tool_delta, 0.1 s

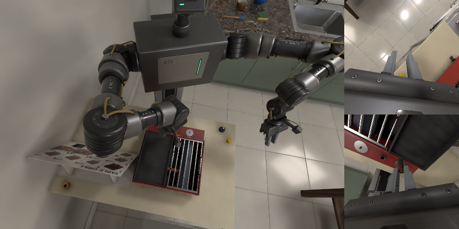R 14 794 297, -11 98 17, -84 0 -55, 12. L 498 753 233, 19 87 -46, -93 0 -38, 25. Base. Camera 1027, 4 90 44, 100 -5 0

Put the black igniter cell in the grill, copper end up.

R485450523500499498488 L500500500 B500500500
